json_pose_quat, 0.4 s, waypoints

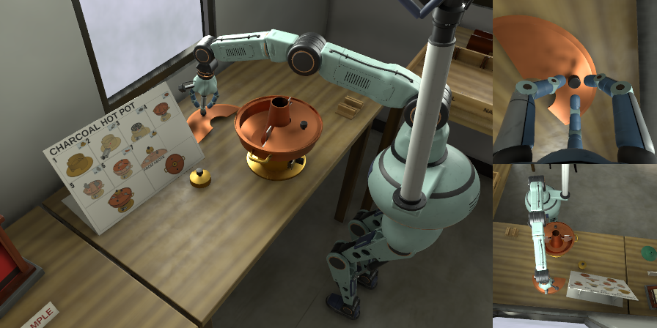R 704 159 888, 14 3 -99, 60 -80 6, 34, tips 0 -25 147, 21 12 146, -21 13 146. Base. Camera -180 1103 1888, 41 -57 -71, -81 -59 0
{"arm": {"position": [0.704, 0.159, 0.888], "rotation": [0.007, 0.946, 0.315, 0.069], "gripper": 0.034, "thumb": [0.000, -0.025, 0.147], "index": [0.021, 0.012, 0.146], "middle": [-0.021, 0.013, 0.146]}, "base": [0.000, 0.000, 0.000]}

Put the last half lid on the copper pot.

{"arm": {"position": [0.704, 0.159, 0.869], "rotation": [0.007, 0.946, 0.315, 0.070], "index": [0.022, 0.012, 0.146]}}
